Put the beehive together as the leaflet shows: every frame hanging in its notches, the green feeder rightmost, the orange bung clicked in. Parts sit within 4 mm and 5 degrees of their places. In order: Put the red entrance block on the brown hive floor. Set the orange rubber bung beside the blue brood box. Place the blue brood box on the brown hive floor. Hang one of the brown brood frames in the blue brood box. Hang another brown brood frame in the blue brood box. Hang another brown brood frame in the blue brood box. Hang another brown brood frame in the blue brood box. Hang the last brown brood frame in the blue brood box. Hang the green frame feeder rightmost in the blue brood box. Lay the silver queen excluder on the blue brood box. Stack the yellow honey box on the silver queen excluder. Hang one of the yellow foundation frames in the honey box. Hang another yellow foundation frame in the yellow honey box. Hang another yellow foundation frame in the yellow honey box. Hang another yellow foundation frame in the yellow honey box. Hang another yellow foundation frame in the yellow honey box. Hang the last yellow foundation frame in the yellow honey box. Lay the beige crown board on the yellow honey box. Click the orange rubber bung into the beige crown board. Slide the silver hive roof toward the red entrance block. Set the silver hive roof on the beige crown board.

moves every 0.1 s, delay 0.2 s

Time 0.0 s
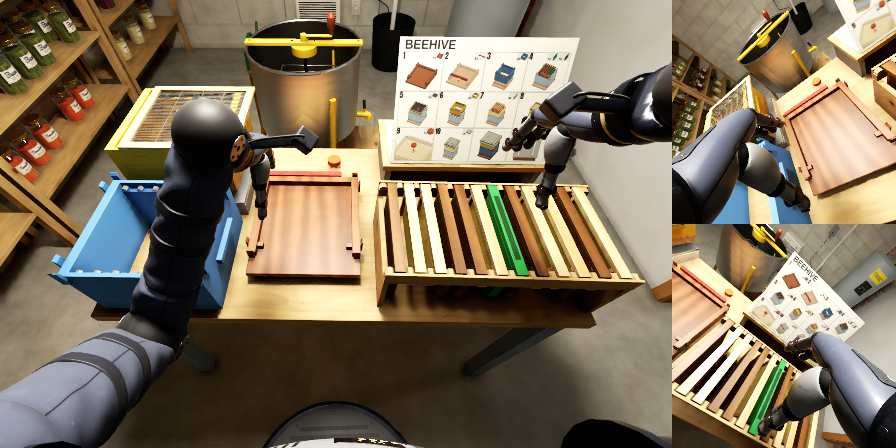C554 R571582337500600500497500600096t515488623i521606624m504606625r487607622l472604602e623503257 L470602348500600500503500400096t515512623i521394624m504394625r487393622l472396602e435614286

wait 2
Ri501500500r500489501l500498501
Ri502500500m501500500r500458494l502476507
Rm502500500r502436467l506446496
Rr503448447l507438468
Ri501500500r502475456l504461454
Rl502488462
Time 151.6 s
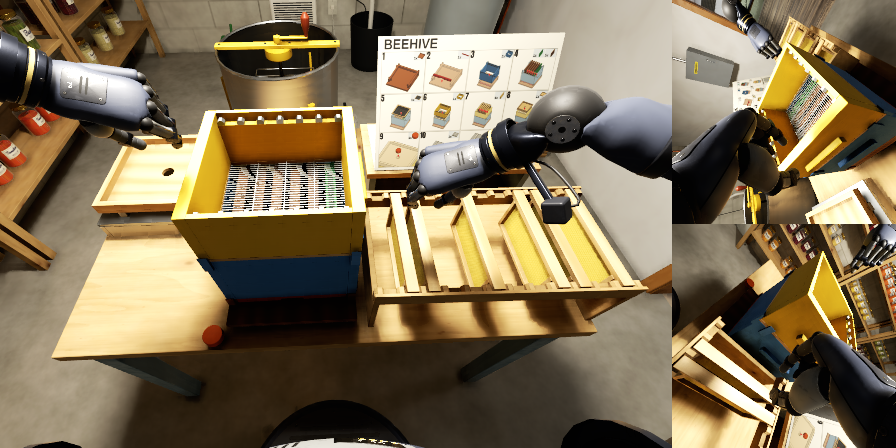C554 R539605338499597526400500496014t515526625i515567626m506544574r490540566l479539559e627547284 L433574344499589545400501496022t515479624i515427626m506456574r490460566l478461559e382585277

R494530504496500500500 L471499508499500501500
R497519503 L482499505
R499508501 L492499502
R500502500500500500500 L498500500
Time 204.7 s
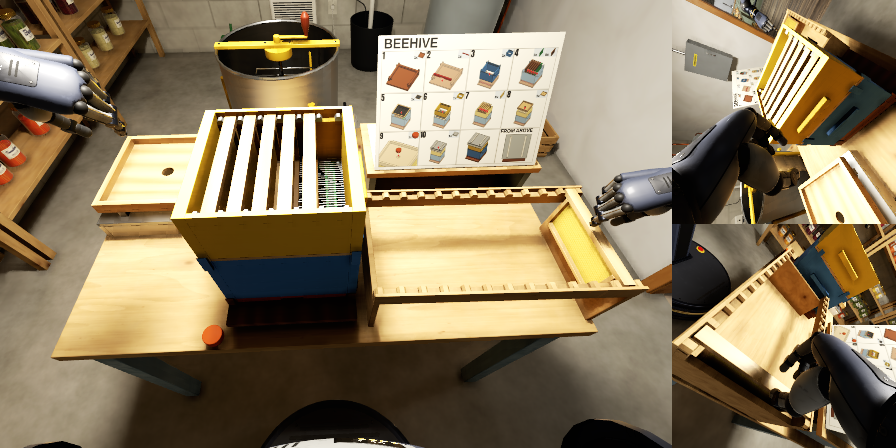C554 R635625345500598518400500496014t515526624i515568626m507543574r490540566l479539559e633554272 L413574350498591542400500495022t515479624i515427626m506456574r490460566l478461559e378580275

R500503500
R500506499
R500510499
R500513499499501500500t500504500i500494499
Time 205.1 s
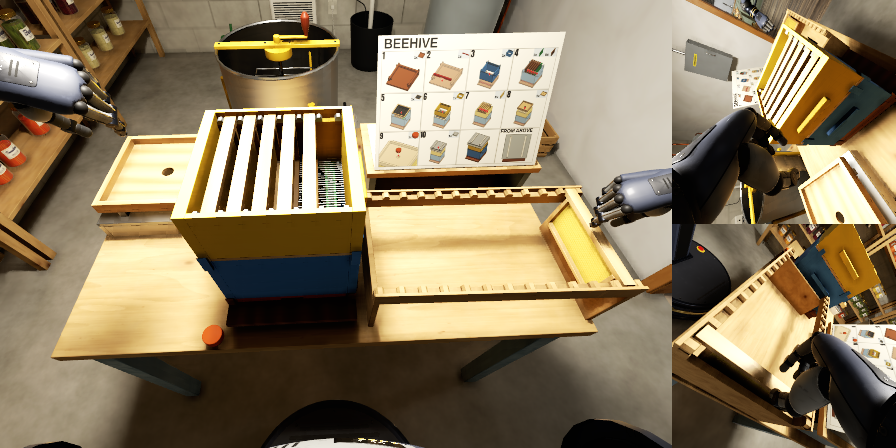C554 R635625345500598518400500496014t515526624i515568626m507543574r490540566l479539559e633554272 L413574350498591542400500495022t515479624i515427626m506456574r490460566l478461559e378580275

R500512499i500494500
R499510499500500500500t500504500i500494500
R500506500t500504500i500501500
R500503500t500503499i500495498
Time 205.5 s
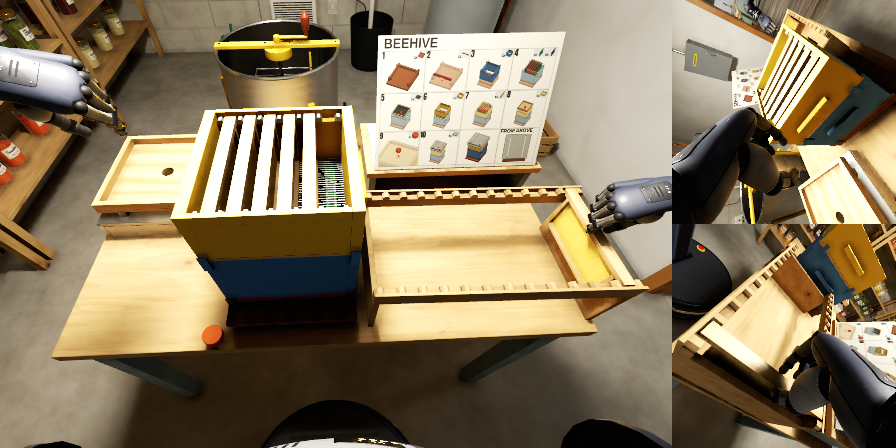C554 R635630344500599517400500497009t515529624i515564626m507543574r490540566l479539559e632556273 L413574350498591542400500495022t515479624i515427626m506456574r490460566l478461559e378580275

R500501500t501510497i502488496m500501498r500500498l500501498
Rt502517495i503481494m500500497r500500497l501500497
R500499500t502519494i504480493m500500497l501501497
R500496500i503481493m500500497r500500497l501501498
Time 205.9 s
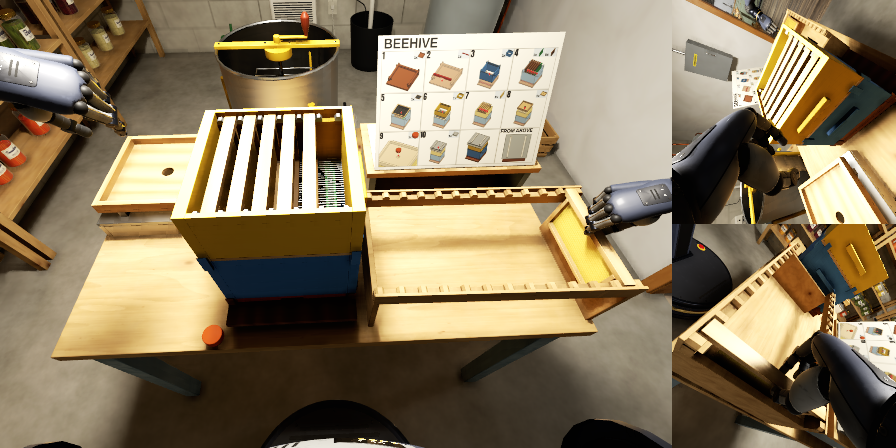C554 R635632345500599517400500497008t515530624i515563625m507544573r490540565l478539558e632556274 L413574350498591542400500495022t515479624i515427626m506456574r490460566l478461559e378580275

R501487499m500500497r500500497l500500498
R501477499m500500497l500500498
R500466500500500501500m500500497r500500497l500500498
R499457501
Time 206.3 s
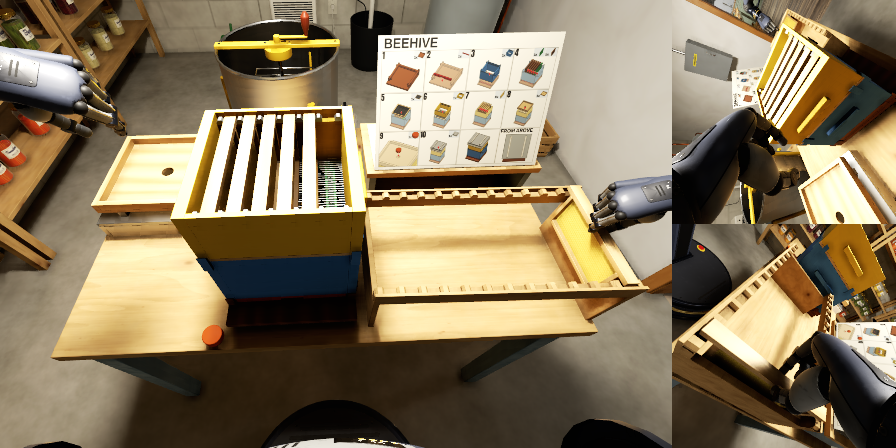C554 R635628344500599517400500497007t515531624i515562625m507544569r491540561l479540555e633555272 L413574350498591542400500495022t515479624i515427626m506456574r490460566l478461559e378580275

R499451500m500500497r499501497l500501498e505484492
R498448500
R491449500m500500497l500501498
R483453501m500501498r500501498
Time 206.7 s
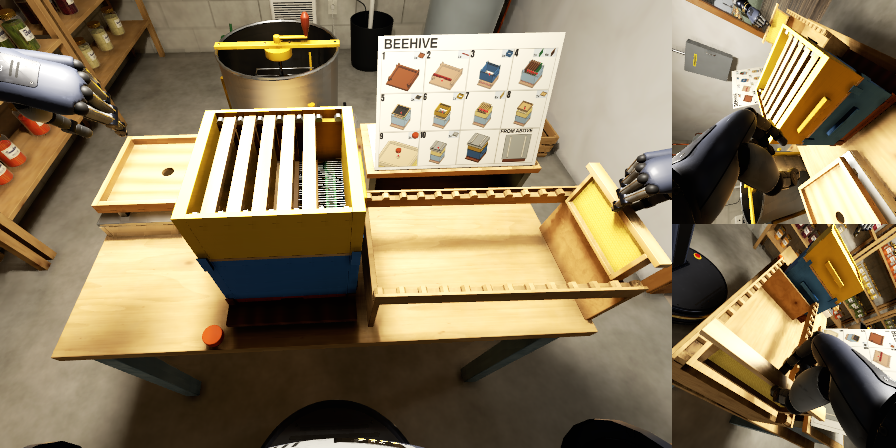C554 R635609344499598517400499497007t515531624i515562625m507544566r490540558l479541553e634551269 L413574350498591542400500495022t515479624i515427626m506456574r490460566l478461559e378581275

R473458502
R464462503
R460464502m500501499r500502499l500501499
R459465502
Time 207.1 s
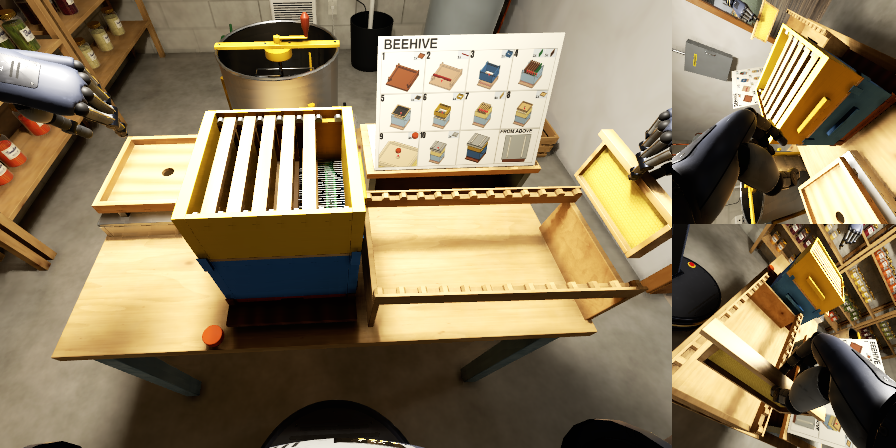C554 R626589345499599517400499497008t515531624i515562625m507544563r490541556l478541551e635546266 L413574350498591542400500495022t515479624i515427626m506456574r490460566l478461559e378581275

R458465503e498491504
R457465503e496488509
R457466503e495487511
R457466502
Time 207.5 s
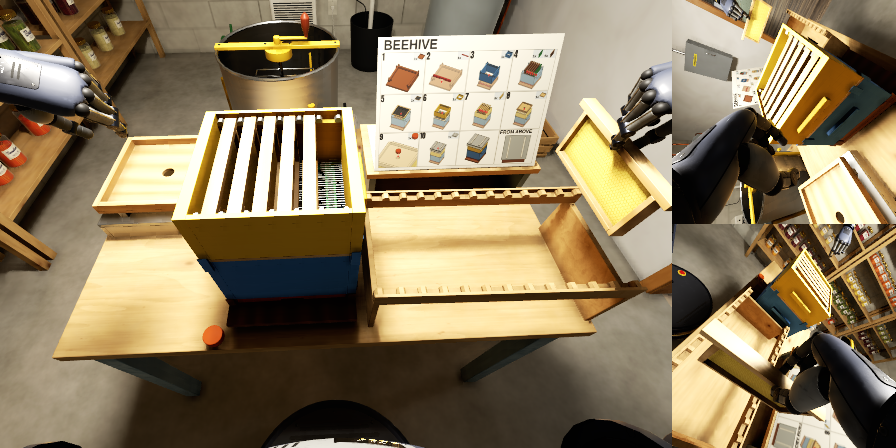C554 R608575346499599517400500497008t515531624i515562625m507545562r490543556l478542551e635544266 L413574350498590542400500495022t515479624i515427626m506456574r490460566l478461559e378581275

R455471503
R454479503
R451488504
R448495504
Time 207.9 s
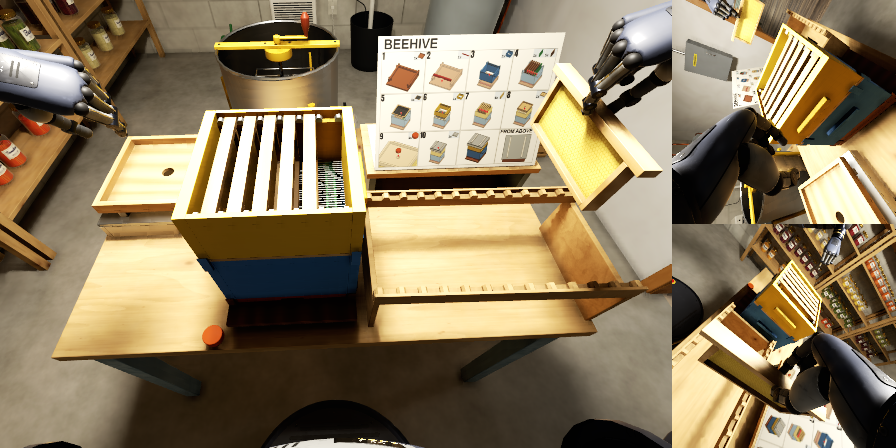C554 R588561348499599517400500497008t515531624i515562625m507545562r490543556l478542551e633538272 L413574350498591542400500495022t515479624i515427626m506456574r490460566l478461559e378581275

R446499504e489490518
R446500504e486488521
R446500504501499501500e484490523
R446501504e481491525
